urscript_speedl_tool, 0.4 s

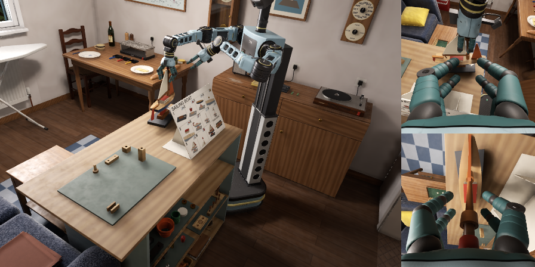R -157 663 1649, -7 99 -10, 94 3 -34, 49, tips 19 -33 131, 19 33 131, -19 33 131, -19 -33 131. L -6 542 1606, -69 66 28, 33 -5 94, 30, tips 19 23 131, 19 -23 131, -19 -23 131, -19 23 131. Base. Camera 924, 5 54 84, 100 -8 0

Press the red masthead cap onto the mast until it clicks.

speedl(in_tool([-0.004, -0.002, -0.032, 0.00, 0.00, 0.00]), a=5) # right
rq_move(141) # right
set_thumb([0.000, 0.000, 0.000]) # right
set_index([0.000, 0.000, 0.000]) # right
set_middle([0.000, 0.000, 0.000]) # right
set_ring([0.000, 0.000, 0.000]) # right
speedl(in_tool([0.001, -0.003, 0.002, 0.00, 0.00, 0.00]), a=5) # left
rq_move(186) # left
set_thumb([0.000, 0.000, 0.000]) # left
set_index([0.000, 0.000, 0.000]) # left
set_middle([0.000, 0.000, 0.000]) # left
set_ring([0.000, 0.000, 0.000]) # left
set_base([0.000, 0.000, 0.000])
